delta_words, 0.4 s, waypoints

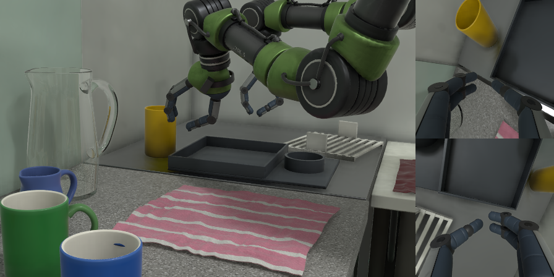R 126 219 1393, -29 96 -2, -96 -29 -3, 9, tips 0 -11 141, 12 15 144, -12 15 144. L -46 208 1177, -48 79 38, 85 52 -2, 25, tips 0 21 145, 12 -22 146, -12 -22 146. Base. Camera 323, 1 21 98, 100 -3 0

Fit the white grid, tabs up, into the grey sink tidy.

R right 52 down 1 near 8 tipaway 6 ccw 28 tipright 3 open 20t500488504i500508503m500508503 L right 52 up 6 near 5 tipaway 9 ccw 19 tipright 12 open 1t500502501i500500500m500500500
